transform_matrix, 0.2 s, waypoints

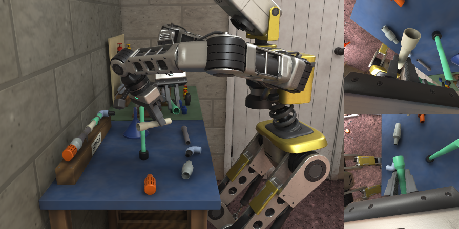R 340 -26 171, -3 44 -90, 100 0 -3, 18. L 416 131 172, -45 -17 -88, 40 -92 -2, 18. Base. Camera 551 1044 472, -18 -94 -29, -98 19 -2
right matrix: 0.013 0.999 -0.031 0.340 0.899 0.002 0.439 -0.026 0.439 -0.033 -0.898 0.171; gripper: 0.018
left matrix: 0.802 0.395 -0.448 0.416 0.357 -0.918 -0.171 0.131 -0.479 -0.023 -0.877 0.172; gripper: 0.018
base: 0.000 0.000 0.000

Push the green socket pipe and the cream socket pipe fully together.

right matrix: 0.012 0.999 -0.032 0.339 0.898 0.003 0.440 -0.025 0.440 -0.034 -0.897 0.171; gripper: 0.000
left matrix: 0.606 0.710 -0.359 0.392 0.630 -0.703 -0.328 0.123 -0.486 -0.028 -0.874 0.171; gripper: 0.000
